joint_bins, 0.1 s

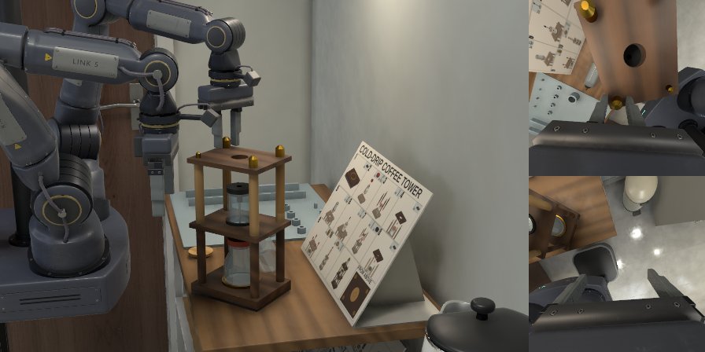R joints -2 -22 -10 119 -24 80 7, 241 -336 293, 0 0 -100, -20 -98 0, 110. L joints -64 35 -31 82 1 79 -30, 395 -43 316, 0 0 -100, -90 -43 0, 32. Torso joints 506. Base. Camera 172 -1631 712, 18 94 -28, 98 -19 -1

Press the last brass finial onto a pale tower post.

128 128 128 128 128 128 128 255 128 127 128 123 127 134 128 73 128 128 128 128
